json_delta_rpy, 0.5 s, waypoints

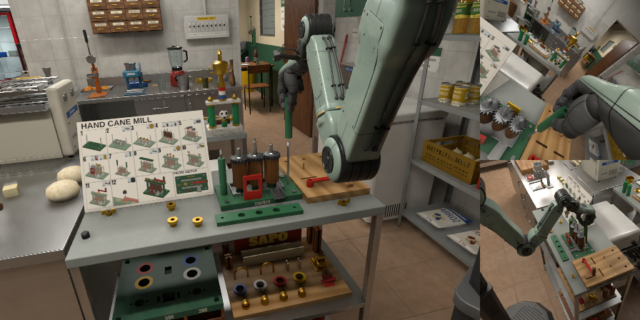R 533 -265 274, 6 -4 -100, 87 -49 7, 12, tips 20 39 148, 30 71 150, 7 70 150, -13 52 68. Camera -122 492 515, 71 -59 -39, -66 -75 -5

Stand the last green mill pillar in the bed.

{"arm": {"position": {"x": -0.3, "y": 0.9, "z": -6.1}, "rotation": {"roll": 0.3, "pitch": 0.1, "yaw": 0.0}, "grip": 0.00, "thumb": {"thumb_x": 1.9, "thumb_y": 21.0, "thumb_z": -6.8}, "index": {"index_x": -2.2, "index_y": -11.2, "index_z": -4.0}, "middle": {"middle_x": 0.3, "middle_y": -10.2, "middle_z": -4.8}, "ring": {"ring_x": 0.0, "ring_y": -0.6, "ring_z": 0.0}}}
